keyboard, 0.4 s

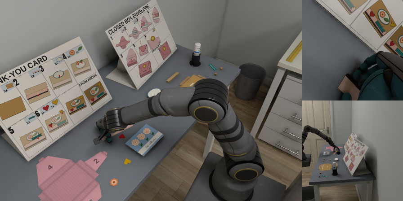R -182 767 603, 0 100 0, -58 0 81, 17, tips 13 18 90, 14 58 91, 6 37 60. Base. Camera 765, 0 69 73, 100 0 0

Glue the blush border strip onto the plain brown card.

> a14 s10 x1 thumb 0 1 0
